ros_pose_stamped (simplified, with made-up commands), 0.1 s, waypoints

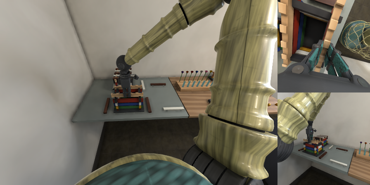R 608 -183 175, 1 0 -100, -92 40 0, 16. Base. Head -26 41. Camera 126 -38 622, 68 -33 -66, -44 -90 0
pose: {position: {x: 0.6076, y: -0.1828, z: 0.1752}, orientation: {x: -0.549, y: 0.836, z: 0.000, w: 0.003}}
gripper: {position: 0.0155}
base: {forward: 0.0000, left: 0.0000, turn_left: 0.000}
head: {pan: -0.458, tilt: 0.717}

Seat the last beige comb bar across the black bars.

pose: {position: {x: 0.6064, y: -0.1834, z: 0.1680}, orientation: {x: -0.550, y: 0.835, z: -0.003, w: 0.000}}
gripper: {position: 0.0087}
base: {forward: 0.0002, left: 0.0000, turn_left: 0.000}
head: {pan: -0.453, tilt: 0.716}
